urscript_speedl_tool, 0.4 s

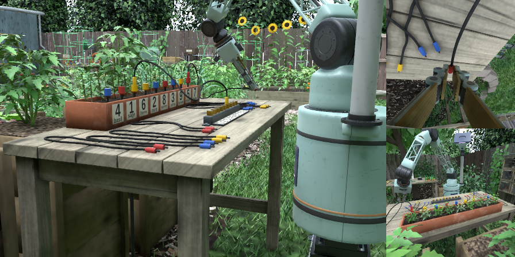R 284 137 1917, 58 81 11, 16 -24 96, 11. Camera 228, 0 18 98, 100 -1 0

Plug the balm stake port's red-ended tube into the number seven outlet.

speedl(in_tool([0.047, -0.064, -0.132, -0.50, 0.50, -0.14]), a=5)
rq_move(255)
